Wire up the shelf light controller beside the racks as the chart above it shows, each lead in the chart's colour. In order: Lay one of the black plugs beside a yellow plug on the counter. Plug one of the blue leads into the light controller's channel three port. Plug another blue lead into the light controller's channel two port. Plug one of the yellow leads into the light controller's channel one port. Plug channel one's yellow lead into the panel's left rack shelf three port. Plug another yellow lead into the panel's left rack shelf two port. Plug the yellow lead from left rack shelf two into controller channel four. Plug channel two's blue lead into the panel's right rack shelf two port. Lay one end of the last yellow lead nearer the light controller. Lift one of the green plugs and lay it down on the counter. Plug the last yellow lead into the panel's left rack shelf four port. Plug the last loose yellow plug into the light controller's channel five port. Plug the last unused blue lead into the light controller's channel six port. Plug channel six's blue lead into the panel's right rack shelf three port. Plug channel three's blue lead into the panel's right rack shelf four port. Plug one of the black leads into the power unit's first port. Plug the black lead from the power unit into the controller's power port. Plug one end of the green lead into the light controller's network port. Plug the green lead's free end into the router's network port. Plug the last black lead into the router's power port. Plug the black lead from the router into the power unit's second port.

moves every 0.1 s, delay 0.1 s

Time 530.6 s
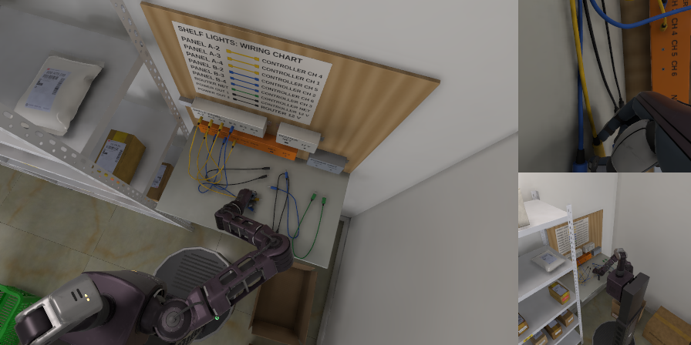C570 R494777319563577504503493600008t510524604i513553605m505537562r492534556l482533550e510704262

Ri501495500
R499502499t503504500i501494500
Rt503504501i501494500
Rt502504500i501492499
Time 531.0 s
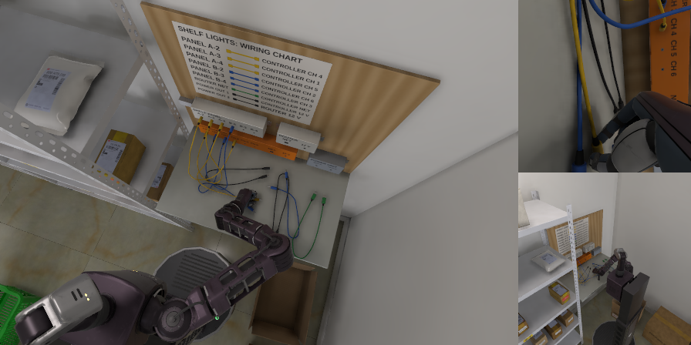C570 R494777320563577504503493600004t510527604i513551606m505537562r492534556l482533550e510704262

Rt502501499i501494498
Rt503506498i502490497m500500499r500500499l500500499
Rt503508497i502489496m500500497r500500497l500500498
R500501499
